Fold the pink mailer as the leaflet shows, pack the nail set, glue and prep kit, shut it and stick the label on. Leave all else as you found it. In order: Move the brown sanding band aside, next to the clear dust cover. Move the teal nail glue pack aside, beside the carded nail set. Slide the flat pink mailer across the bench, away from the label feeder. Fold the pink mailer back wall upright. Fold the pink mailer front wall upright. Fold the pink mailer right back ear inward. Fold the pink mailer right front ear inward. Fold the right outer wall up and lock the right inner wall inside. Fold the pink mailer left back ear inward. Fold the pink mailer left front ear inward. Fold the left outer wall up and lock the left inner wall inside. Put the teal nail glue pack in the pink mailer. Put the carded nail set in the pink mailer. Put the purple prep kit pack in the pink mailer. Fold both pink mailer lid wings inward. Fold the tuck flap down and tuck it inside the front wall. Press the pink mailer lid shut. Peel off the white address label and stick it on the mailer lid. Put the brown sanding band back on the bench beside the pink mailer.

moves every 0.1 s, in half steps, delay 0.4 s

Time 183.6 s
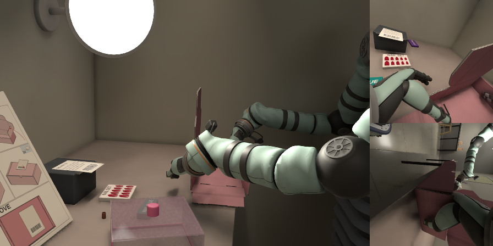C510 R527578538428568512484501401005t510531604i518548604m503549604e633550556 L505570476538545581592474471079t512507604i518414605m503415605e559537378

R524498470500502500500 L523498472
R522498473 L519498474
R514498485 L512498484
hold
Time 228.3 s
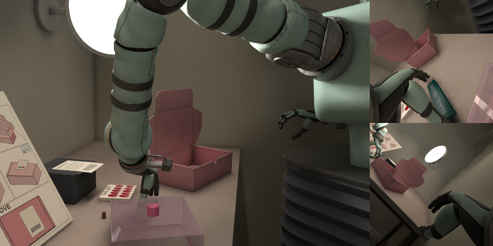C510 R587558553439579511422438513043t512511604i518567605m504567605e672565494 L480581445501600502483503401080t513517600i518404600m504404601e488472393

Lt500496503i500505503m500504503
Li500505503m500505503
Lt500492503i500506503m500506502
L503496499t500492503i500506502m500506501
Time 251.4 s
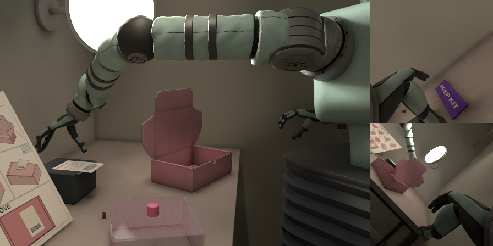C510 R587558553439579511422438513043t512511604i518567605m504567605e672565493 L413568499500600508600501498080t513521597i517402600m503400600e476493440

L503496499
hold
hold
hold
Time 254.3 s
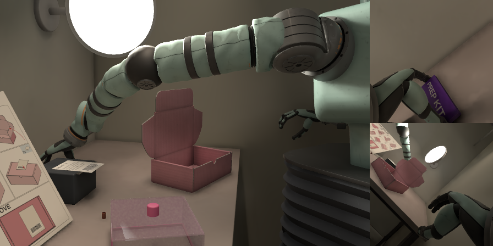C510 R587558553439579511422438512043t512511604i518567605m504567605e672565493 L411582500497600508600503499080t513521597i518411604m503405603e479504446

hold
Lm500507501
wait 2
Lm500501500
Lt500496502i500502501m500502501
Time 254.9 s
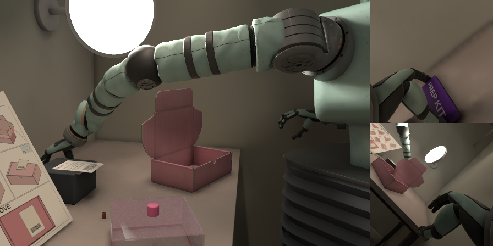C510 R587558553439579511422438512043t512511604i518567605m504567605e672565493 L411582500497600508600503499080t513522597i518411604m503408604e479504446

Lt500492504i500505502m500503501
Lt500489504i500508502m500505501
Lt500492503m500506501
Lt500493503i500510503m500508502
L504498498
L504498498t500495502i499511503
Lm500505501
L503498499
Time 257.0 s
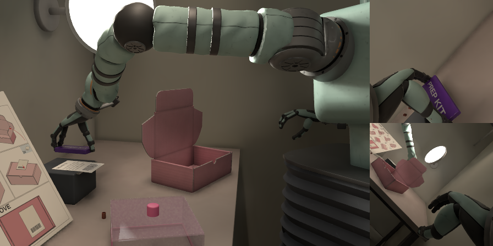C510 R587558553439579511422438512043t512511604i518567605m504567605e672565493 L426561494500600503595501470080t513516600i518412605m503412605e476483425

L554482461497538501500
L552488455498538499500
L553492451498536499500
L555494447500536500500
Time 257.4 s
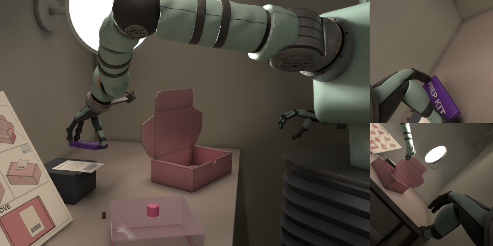C510 R587558553439579511422438512043t512511604i518567605m504567605e672565494 L437556488500600501584501445080t513516600i518412605m503412605e479478412

L556496446501538498500
L555494447501538498500
L555496452500536500500
L558498461500536500500
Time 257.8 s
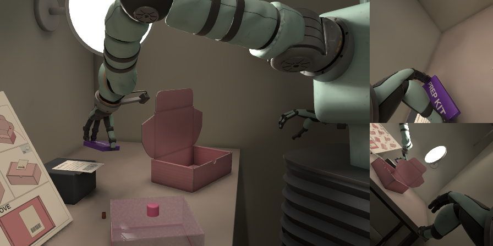C510 R587558553439579511422438512043t512511604i518567605m504567605e672565494 L448555477499600500565500424080t513516600i518412605m503412605e485472399

L561498468498538499500t499496501i499513503
L562498473498538499500
L562500478501536498500
L562500480501536498500
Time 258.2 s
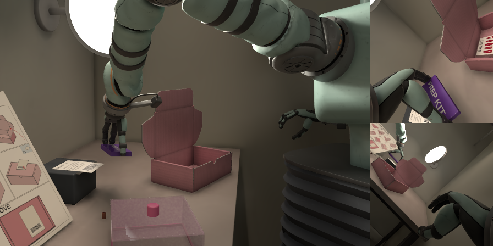C510 R587558553439579511422438512043t512511604i518567605m504567605e672565494 L460555466499600500541501409080t513516600i518412605m503412605e492468390

L561498482500538500500
L561500489500538500500e511508483
L559500504500536500500
L555502537500534500500
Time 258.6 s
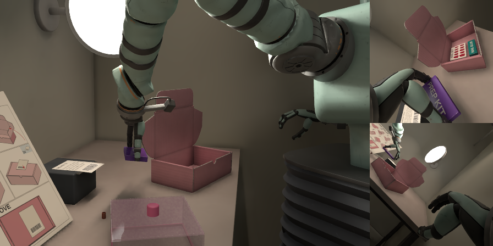C510 R587558553439579511422438512043t512511604i518567605m504567605e672565494 L473555461500600500515500401080t513517600i518413605m503413605e496465386

L550504567499532497500
L547504587501530498500
L546504596503530499500
L546504596503530499500
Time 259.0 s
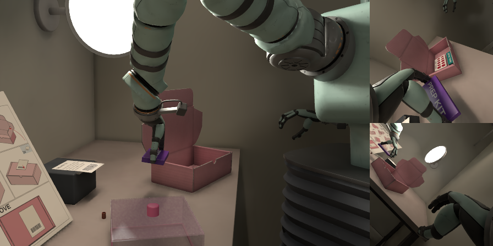C510 R587558553439579511422438512043t512511604i518567605m504567605e672565494 L486556463499600501487501401080t513517600i518413605m503413605e495467386

L545504593503528499500
L543506592503528499500
L541514585503528499500
L532530565502522501500e481532582
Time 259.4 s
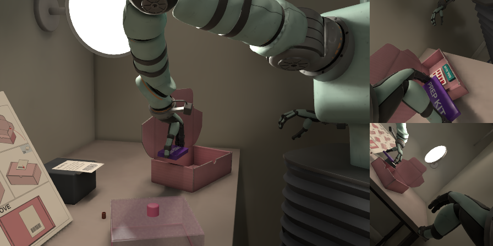C510 R587558553439579511422438513043t512511604i518567605m504567605e672565494 L494558481501600501467501406080t513517600i518413605m503413605e486471398

L521544542502512501500e489528566
L511554519
L506558506502502501500
L502548501
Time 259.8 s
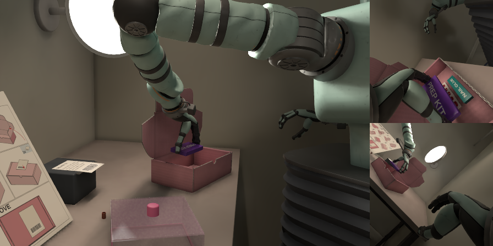C510 R587558553439579511422438513043t512511604i518567605m504567605e672565493 L503561501502600502448502415080t513517600i518413605m503413605e477478419

L501536498
L501518498
L501502498
Lt501495501i499511502m500502500
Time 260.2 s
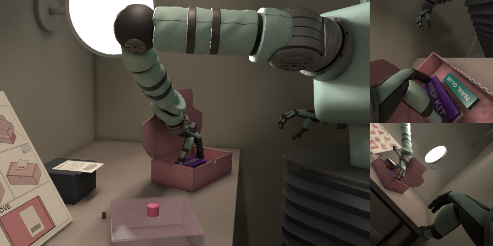C510 R587558553439579511422438512043t512511604i518567605m504567605e672565493 L505575505501600502444503417080t513517600i518413605m503413605e476487430

hold
Lt498496501i500508502m500501500
Lt499499501i500502501m500500501
Lt499501500i500499500m500499500
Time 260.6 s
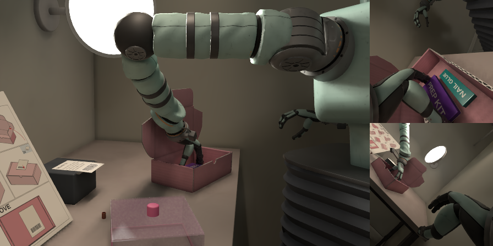C510 R587558553439579511422438512043t512511604i518567605m504567605e672565493 L505577505501600503444503417080t513517600i517413605m503413605e476489431

Lt500501500i500499500m500498500
Lt498501499i500499500m500498500
Lt499502499i500499500m500497500
Lt502504497i500497498m500496498
Lt500503497
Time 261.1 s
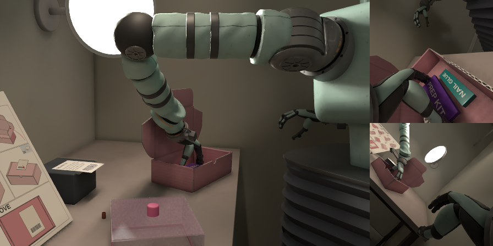C510 R587558553439579511422438512043t512511604i518567605m504567605e672565493 L505578505501600503444503417080t513519599i517411604m503412605e476489431

Lt498502499i500497498m500498499
L503498499t500499501i500498499
Lt503497502
Lt502496502
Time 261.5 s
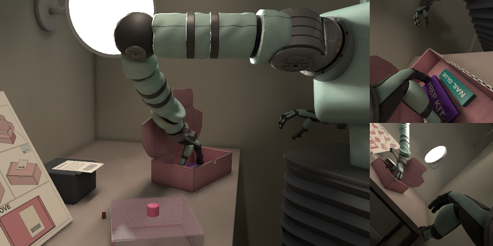C510 R587558553439579511422438512043t512511604i518567605m504567605e672565493 L505578505501600502444503417080t513522597i517410604m503408604e476489431

Lt501496501i501497498
Lt499497501i501497498
Lt499497501i501497497
Li500497497
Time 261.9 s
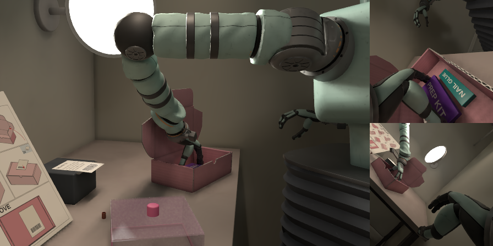C510 R587558553439579511422438512043t512511604i518567605m504567605e672565493 L505578505501600502444503417080t514520598i517411604m503407604e476489431

hold
Lt500501500i500499500
hold
L501498498i500499500m500498499
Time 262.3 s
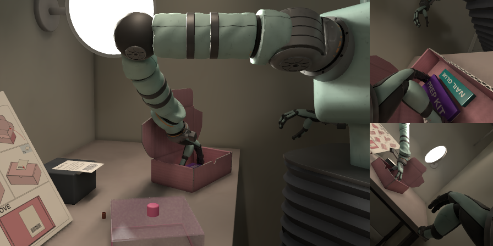C510 R587558553439579511422438512043t512511604i518567605m504567605e672565493 L505578505501600502444503417080t513517599i518409602m503407604e476489431

Li500497498m500496497
L503498499m500496498
Lt500499500
hold
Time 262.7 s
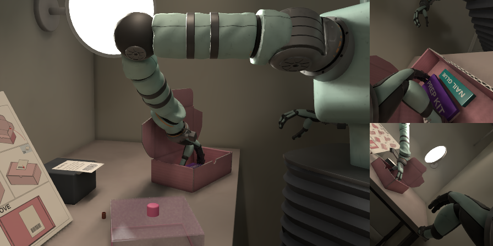C510 R587558553439579511422438512043t512511604i518567605m504567605e672565493 L505578505501600502444503417080t513518599i518407602m503407604e476489431

hold
L503468499
L503438499
L501422498
L504414498
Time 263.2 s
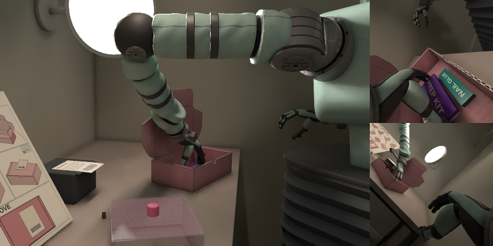C510 R587558553439579511422438512043t512511604i518567605m504567605e672565493 L505578505501600502444503417080t513518599i518404600m503403602e476489431

L507410497e506452475
L507414497e510456478
L504446498
hold
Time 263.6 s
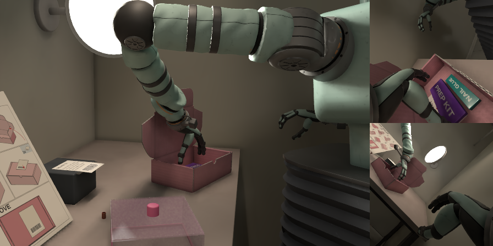C510 R587558553439579511422438512043t512511604i518567605m504567605e672565493 L505565505501600503444503417080t513517599i518404600m503403602e476480426

hold
hold
B500500501
L504496498 B497504509
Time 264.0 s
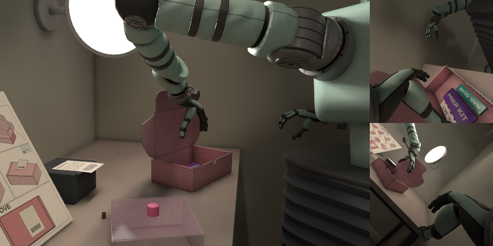C510 R587558553439579511422438512043t512511604i518567605m504567605e672565493 L506551504501600503444503417080t513517599i518404600m503403602e478474422

B492511524
B487518540
B482523553
B479527561
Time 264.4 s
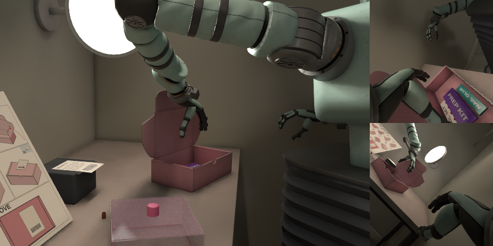C510 R587558553439579511422438512043t512511604i518567605m504567605e672565493 L506551504501600502444503417080t513517599i518404600m503403602e478474422

B477529565
B478528564
B480526558
B484521548
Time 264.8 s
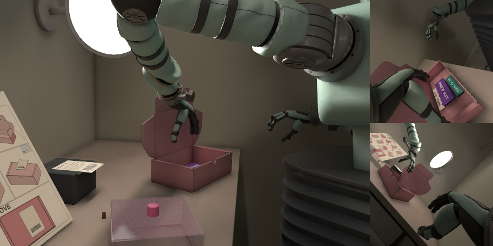C510 R570558538438579502421438502043t512511604i518567605m504567605e661565490 L497551479501600502456503410080t513517599i518404600m503403602e481474388

B488515534
B494508518
hold
hold
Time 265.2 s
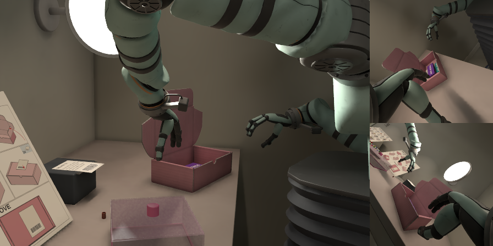C510 R551558514439579491422438487043t512511604i518567605m504567605e649565485 L489551442500600503474503404080t513517599i518404600m503403602e490474352

hold
hold
hold
hold
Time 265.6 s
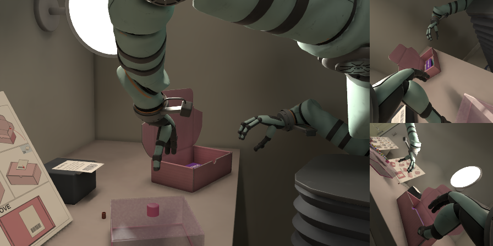C510 R547558508440579488423438483043t512511604i518567605m504567605e647565484 L489551433500600503478503402080t513517599i518404600m503403602e493474346

hold
hold
hold
Lt500499501i500501501m500501500
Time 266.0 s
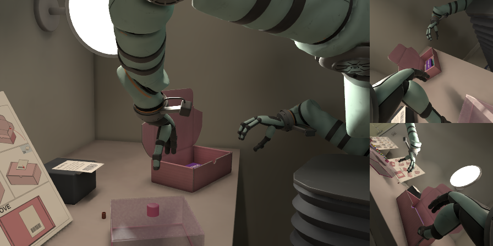C510 R547558508440579488423438483043t512511604i518567605m504567605e647565484 L489551433500600503478503402080t513517599i518404600m503403602e493474346

Lt500497502i500503502m500503501
Lt500495504i500506504m500505503
Lt500494503i500506503m500506503
hold
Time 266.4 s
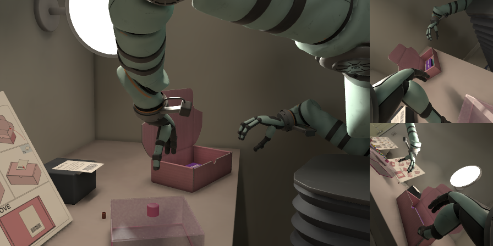C510 R547558508440579488423438483043t512511604i518567605m504567605e647565484 L489551433500600503478503402080t513517599i518404600m503403602e493474346

Li500502501m500503501
hold
hold
hold
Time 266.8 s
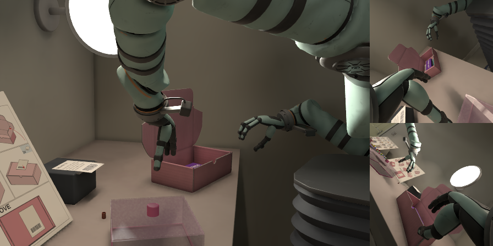C510 R547558508440579488423438483043t512511604i518567605m504567605e647565484 L489551433500600503478503402080t512514602i518409603m503408604e493474346

R493486515510488495500 L499486523501510506500t500490501i500505501m500506500
R484474528518478490500 L499476547502520511500t500484501i500511501m500511500
R484472537522476488500 L497474557503522514500t500485501i500513501m500513500
R484470537522474488500 L497474557503522514500t500487500i500512500m500513500
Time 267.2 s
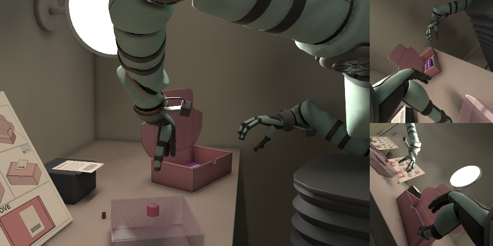C510 R547558508440579488423438483043t512511604i518567605m504567605e647565484 L489551433500600503478503402080t512511603i518410604m503410605e493474346

R483468534522474488500 L499472554503522514500t500494500i500511500m500512500
R484468532524476489500e459460590 L498470551503522514500t500495500i500504500m500505500
R482470531524476489500e457456582 L497472550504522512500i500504500m500504500
R482470531522474488500e455450578 L497474553506522513500t500495500m500501500
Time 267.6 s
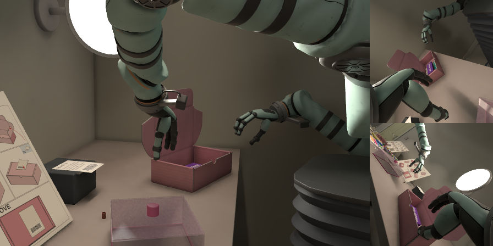C510 R543553514448585490423448463043t512511604i518567605m504567605e642560508 L488547443493600505465502406060t513495604i518423605m503422605e488474355

R483470534522474488500 L497474553505522515500t500499500m500502500
R481470533522476488500 L497474550503522514500t500497500i500502500
R482470531522476488500 L498474548504522512500t500501500i500501500
R483470530522476488500 L497476546504524512500
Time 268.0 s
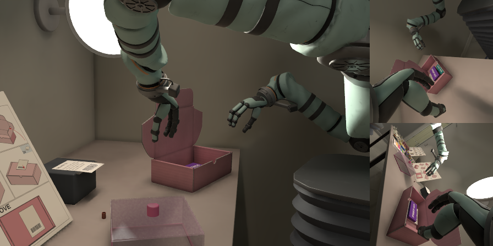C510 R540548521456590495428461443043t512511604i518567605m504567605e635553523 L487542454485599508451500413047t513490604i518430605m503430605e486474363

R483470530522476488500 L495482537501524510500
R482470531524474489500 L493486529496524507500t500501500e497502546
R482472529524474489500 L492490523495524504500
R482474524521474490500 L493492519493524503500
